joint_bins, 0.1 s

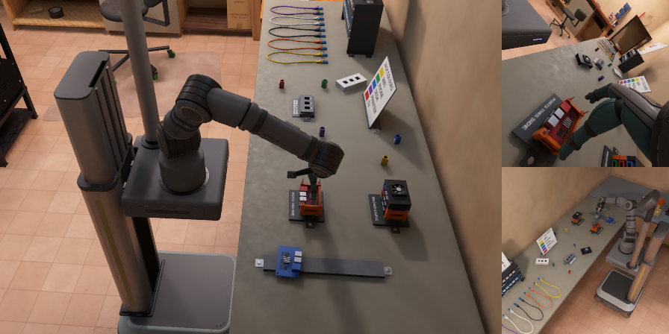R joints 62 29 46 96 15 74 -114, 430 -80 97, 2 -1 -100, 1 100 -1, 81, tips 12 -13 102, 18 88 104, 3 91 104. Torso joints 512. Base. Camera 305 -948 1000, -4 71 -70, 100 6 1

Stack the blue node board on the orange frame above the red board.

128 127 128 127 128 129 128 255 128 128 128 128 128 128 128 128 128 128 128 128 128
